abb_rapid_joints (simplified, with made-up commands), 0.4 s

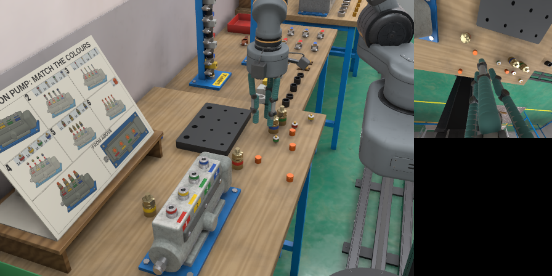R joints 57 -74 22 134 -6 27 -45, 400 -52 889, 0 1 -100, 81 -58 0, 30. Torso joints 754. Base. Camera 182 950 1512, 30 -78 -56, -94 -34 -3
MoveAbsJ [57.0,-74.1,22.0,134.5,-6.2,26.9,-45.0], v10, fine, tool0;
g_MoveTo 29.9;
Set_torso [754.1];
Set_base [0.0,0.0,0.0];

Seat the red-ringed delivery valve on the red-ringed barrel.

MoveAbsJ [73.5,-74.1,26.3,135.5,-5.3,20.9,-64.5], v300, fine, tool0;
Set_torso [753.1];
